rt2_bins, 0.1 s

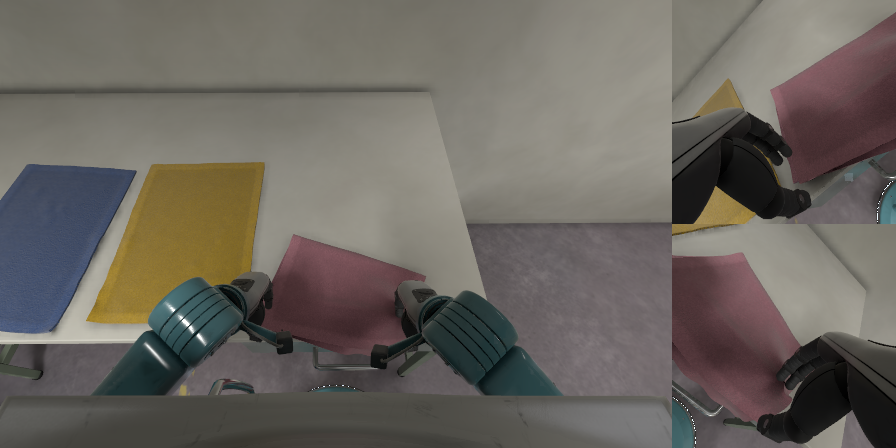R 256 -117 875, -21 0 -98, 98 0 -21, 44, tips 15 18 124, 21 77 125, 4 76 126. L 271 127 874, -20 0 -98, -98 0 20, 43, tips 15 -18 125, 21 -76 126, 4 -76 126. Base. Head 0 57. Camera 118 0 1411, 54 0 -84, 0 -100 0

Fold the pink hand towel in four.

0 128 128 129 128 129 128 138 128 128 128 128 128 128 128 128 128 128 128 129 128 128 128 140 128 128 128 128 128 128 128 128 128 128 128 128 128 128
